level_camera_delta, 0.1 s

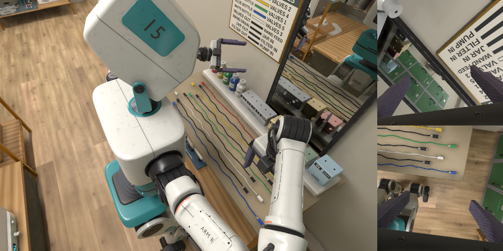R 219 631 283, 0 100 0, 48 0 -88, 128. L 268 637 943, 100 10 2, 4 -54 84, 128. Base. Camera 942, 0 78 63, 100 1 0

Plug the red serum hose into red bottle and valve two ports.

R500500500 L482514543497485499500 B500500500
